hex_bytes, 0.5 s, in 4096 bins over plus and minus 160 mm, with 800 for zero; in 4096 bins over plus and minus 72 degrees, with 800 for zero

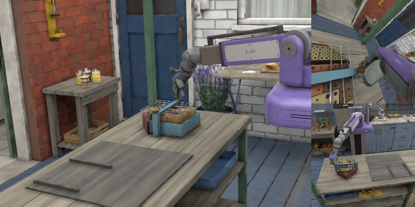R 82 551 2007, -1 100 -1, -37 1 93, 19, tips 14 29 121, 24 62 123, 6 62 123, -8 29 64, -17 31 56. Base. Camera 674, -1 28 96, 100 5 0

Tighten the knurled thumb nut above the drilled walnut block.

7FC80B7FF7FE803E93F51800800800800800800800800800800800800800800800800800800
